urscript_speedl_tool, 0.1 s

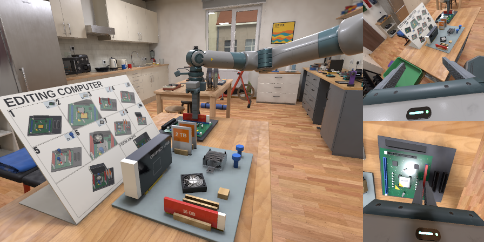R 59 283 896, -1 100 1, 40 0 91, 6. L -3 8 -3, -36 62 70, 93 19 30, 128. Base. Camera 337, -1 32 95, 100 3 0

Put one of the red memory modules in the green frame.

speedl(in_tool([-0.002, 0.000, 0.009, 0.00, 0.03, 0.01]), a=5) # right
rq_move(255) # right
speedl(in_tool([0.000, 0.000, 0.000, 0.00, 0.00, 0.00]), a=5) # left
rq_move(0) # left
set_base([0.000, 0.000, 0.00])
